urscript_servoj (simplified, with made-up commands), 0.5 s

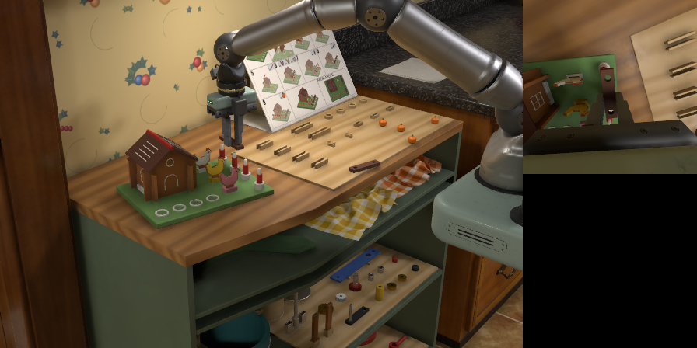R joints -37 51 -21 68 17 64 32, 624 284 89, 0 0 -100, -28 -96 0, 19. Torso joints 533. Base. Camera -483 1436 748, 60 -68 -43, -75 -66 -1
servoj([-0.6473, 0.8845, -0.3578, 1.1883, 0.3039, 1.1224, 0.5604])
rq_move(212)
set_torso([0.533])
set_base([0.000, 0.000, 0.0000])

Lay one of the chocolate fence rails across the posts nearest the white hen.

servoj([-0.6443, 0.9036, -0.3552, 1.1598, 0.3043, 1.1322, 0.5646])
rq_move(226)
